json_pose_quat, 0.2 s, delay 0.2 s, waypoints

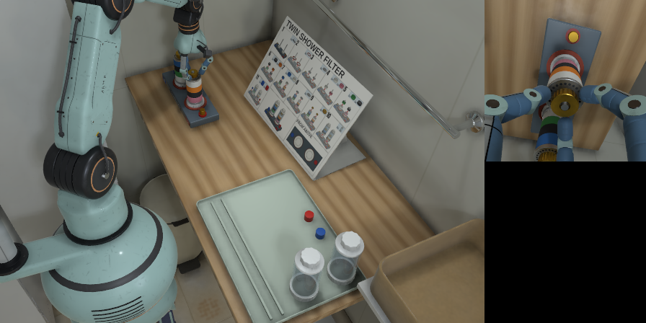R 378 -350 1006, 0 0 -100, 18 98 0, 36, tips 0 -26 147, 23 13 147, -23 13 147. Base. Camera -811 -107 1950, 63 -22 -75, -32 -95 1
{"arm": {"position": [0.378, -0.350, 1.006], "rotation": [0.001, 0.092, 0.996, 0.000], "gripper": 0.036, "thumb": [0.000, -0.026, 0.147], "index": [0.023, 0.013, 0.147], "middle": [-0.023, 0.013, 0.147]}, "base": [0.000, 0.000, 0.000]}

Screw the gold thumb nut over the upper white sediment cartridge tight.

{"arm": {"position": [0.377, -0.350, 1.007], "rotation": [0.000, -0.249, 0.968, 0.001], "gripper": 0.035, "index": [0.022, 0.013, 0.147], "middle": [-0.022, 0.013, 0.147]}, "base": [0.001, 0.000, 0.000]}
